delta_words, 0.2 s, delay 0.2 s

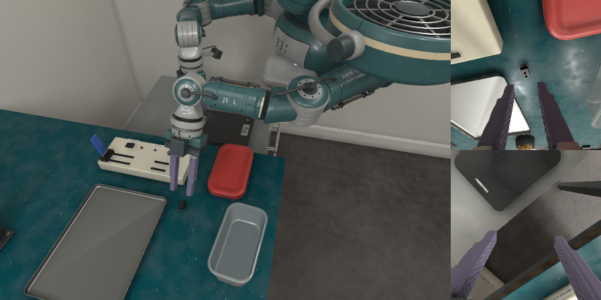R -96 547 667, 0 100 0, 52 0 -86, 80. L -109 537 369, -15 91 -39, 93 0 -37, 31. Camera 600, -1 74 67, 100 2 0

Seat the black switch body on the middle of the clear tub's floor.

R down 1 tipaway 0 L down 6 near 1
